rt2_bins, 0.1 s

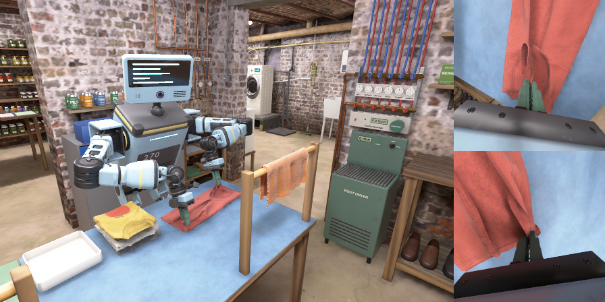R 545 -167 853, 32 0 -95, 94 9 32, 4. L 433 129 895, 33 -1 -94, -94 -11 -33, 3. Base. Camera 1307 -733 1478, -65 69 -32, 73 69 1

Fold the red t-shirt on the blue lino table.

0 128 128 127 129 126 128 240 125 128 120 128 125 127 255 128 128 128
